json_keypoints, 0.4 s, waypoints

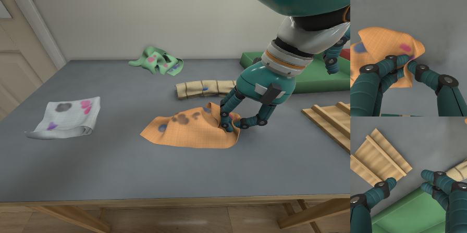R 450 -338 138, 0 0 -100, 49 87 0, 39, tips 0 -29 145, 12 28 146, -12 28 146. L 411 -135 17, 5 18 -98, -24 -95 -19, 0, tips 0 6 143, 12 -7 145, -12 -7 145. Base. Head 0 45. Camera 189 0 265, 71 0 -71, 0 -100 0
{"right": {"points": [449.6, -339.0, 258.5, 435.1, -364.4, 138.4, 464.0, -312.5, 138.6], "thumb": [0.0, -28.7, 145.4], "index": [11.5, 27.7, 146.5], "middle": [-11.5, 27.7, 146.4]}, "left": {"points": [405.4, -156.6, 134.8, 408.9, -144.5, 15.1, 413.8, -125.4, 18.8], "thumb": [0.0, 6.4, 143.2], "index": [11.5, -6.6, 144.7], "middle": [-11.5, -6.6, 145.3]}, "base": [0.0, 0.0, 0.000], "head": [0.000, 0.785]}

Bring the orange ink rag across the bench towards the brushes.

{"right": {"points": [449.5, -339.1, 259.2, 435.1, -364.7, 139.1, 464.3, -312.3, 139.4], "thumb": [0.0, -29.0, 145.5], "index": [11.5, 28.2, 146.3], "middle": [-11.5, 28.2, 146.3]}, "left": {"points": [404.1, -160.6, 134.6, 405.4, -156.2, 13.0, 414.6, -118.4, 21.0], "thumb": [0.0, 22.3, 146.0], "index": [11.5, -20.4, 147.1], "middle": [-11.5, -20.8, 147.3]}, "base": [-0.1, -0.1, 0.000]}
